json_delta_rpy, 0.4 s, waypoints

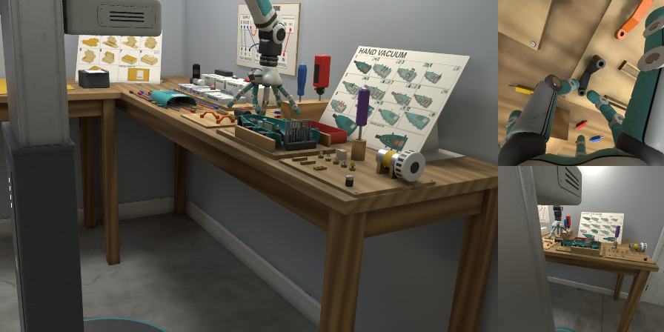R 632 245 893, -7 3 -100, 41 91 0, 86, tips 0 -18 147, 112 -37 129, 11 15 146, -69 95 130, -110 -36 130. Base. Camera -221 -1229 1179, 46 84 -27, 88 -47 4

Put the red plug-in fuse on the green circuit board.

{"arm": {"position": {"x": -2.7, "y": -2.6, "z": 52.3}, "rotation": {"roll": 0.4, "pitch": 0.1, "yaw": -2.0}, "thumb": {"thumb_x": 0.0, "thumb_y": -0.2, "thumb_z": 0.1}, "index": {"index_x": -0.1, "index_y": -0.1, "index_z": 0.1}, "middle": {"middle_x": 0.2, "middle_y": 0.1, "middle_z": 0.0}, "ring": {"ring_x": 0.2, "ring_y": 0.6, "ring_z": -0.5}, "little": {"little_x": -0.7, "little_y": -0.5, "little_z": -0.6}}, "base": {"forward": -0.1, "left": -0.1, "turn_left": 0.0}}
